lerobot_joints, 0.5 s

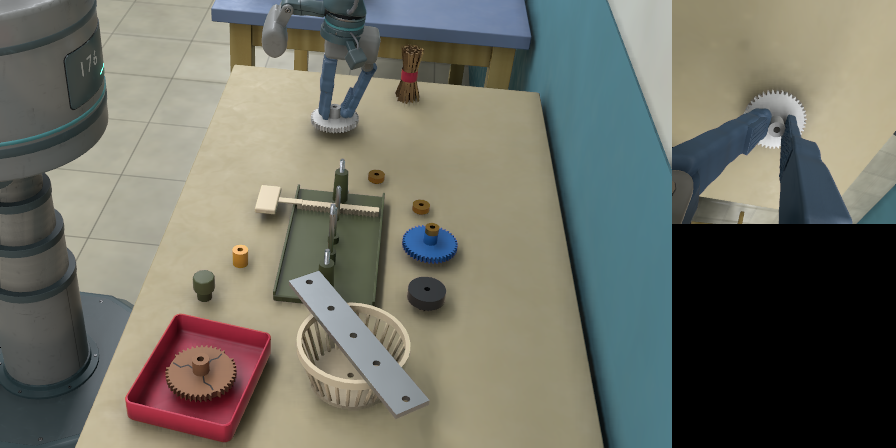R joints -12 57 102 0 26 -86, 526 110 36, -10 -2 -99, -98 -15 10, 18. Torso joints 256. Camera 656 -1173 771, -7 80 -60, 99 12 5
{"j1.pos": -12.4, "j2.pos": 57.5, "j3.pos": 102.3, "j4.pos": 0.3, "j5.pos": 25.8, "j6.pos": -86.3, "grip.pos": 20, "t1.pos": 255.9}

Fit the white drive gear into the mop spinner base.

{"j1.pos": -3.3, "j2.pos": 50.3, "j3.pos": 104.9, "j4.pos": -1.4, "j5.pos": 30.3, "j6.pos": -93.9, "grip.pos": 0, "t1.pos": 256.0}
